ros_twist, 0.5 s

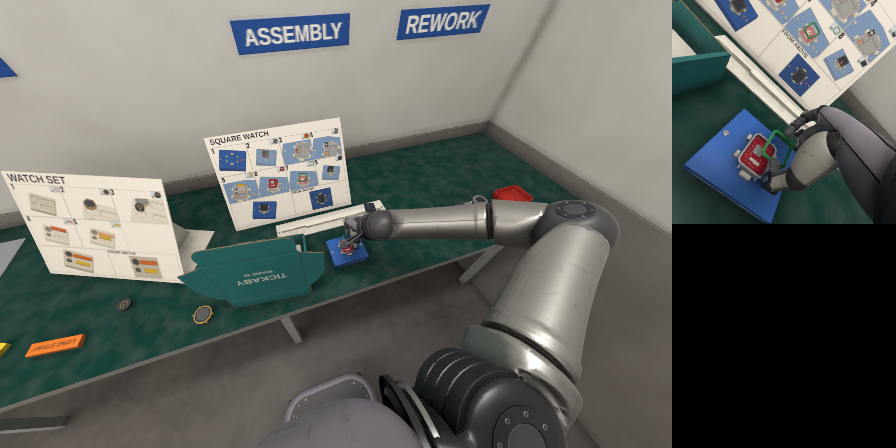R 486 -191 52, 1 14 -99, 100 -3 0, 22, tips 13 15 91, 14 62 92, 6 37 54, -8 35 49. Base. Head -19 51. Camera 122 -26 616, 60 -20 -78, -32 -95 0

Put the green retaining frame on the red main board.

twist: {linear: {x: -0.008, y: 0.009, z: -0.021}, angular: {x: 0.00, y: 0.00, z: 0.00}}
gripper: {position: 0.007}
thumb: {thumb_x: 0.000, thumb_y: 0.000, thumb_z: 0.000}
index: {index_x: 0.000, index_y: 0.000, index_z: 0.000}
middle: {middle_x: 0.000, middle_y: 0.000, middle_z: 0.000}
ring: {ring_x: 0.000, ring_y: 0.000, ring_z: 0.000}
cmd_vel: {linear: {x: 0.000, y: 0.000}, angular: {z: 0.000}}
head: {pan: 0.00, tilt: 0.00}
